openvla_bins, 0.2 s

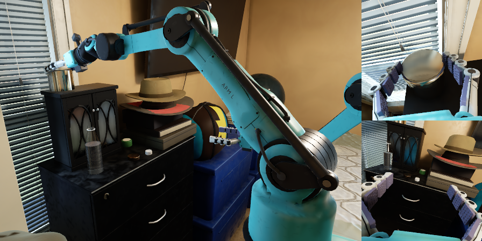R 141 55 1019, -90 -12 41, 43 -26 87, 116. L -489 -204 996, -80 19 57, 53 -24 81, 92. Camera 498, 0 -96 -29

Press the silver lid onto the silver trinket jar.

128 128 128 128 128 128 255 128 128 128 128 128 128 254
